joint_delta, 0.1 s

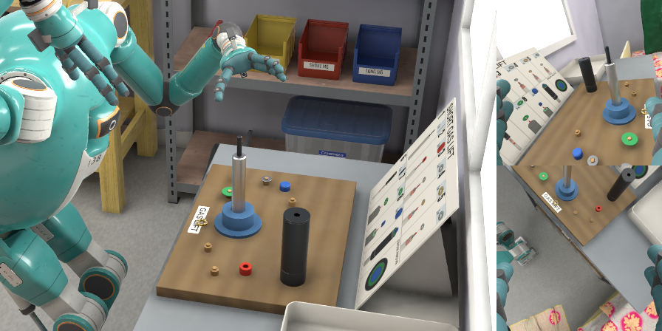R joints 107 131 -22 114 -37 105 -102, 272 -342 440, 37 23 -90, 75 -65 14, 126, tips 0 -75 146, 12 74 147, -12 74 147. L joints 38 33 17 133 -89 66 -134, 455 118 239, 40 -91 -7, -88 -36 -32, 126, tips 0 75 145, 12 -74 147, -12 -74 147. Torso joints 372. Base. Camera 732 -1514 1040, -14 84 -52, 98 18 2

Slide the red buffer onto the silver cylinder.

R501500497500500500498500 L501500499500499500501500 B494471499
